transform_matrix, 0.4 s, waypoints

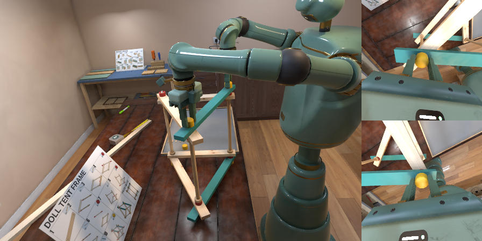R 391 39 444, 0 0 -100, -23 -97 0, 31. L 535 358 443, 0 0 -100, -56 -83 0, 32. Base. Camera 430 1043 825, 17 -86 -48, -99 -12 -12
right matrix: 0.973 -0.229 0.001 0.391 -0.229 -0.973 -0.002 0.039 0.002 0.002 -1.000 0.444; gripper: 0.031
left matrix: 0.831 -0.556 0.000 0.535 -0.556 -0.831 -0.001 0.358 0.000 0.001 -1.000 0.443; gripper: 0.032
base: 0.000 0.000 0.000

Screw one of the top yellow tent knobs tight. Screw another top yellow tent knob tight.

right matrix: 0.402 -0.916 -0.001 0.392 -0.916 -0.402 -0.003 0.039 0.002 0.002 -1.000 0.443; gripper: 0.000
left matrix: 0.058 -0.998 -0.002 0.535 -0.998 -0.058 -0.002 0.357 0.002 0.002 -1.000 0.441; gripper: 0.000
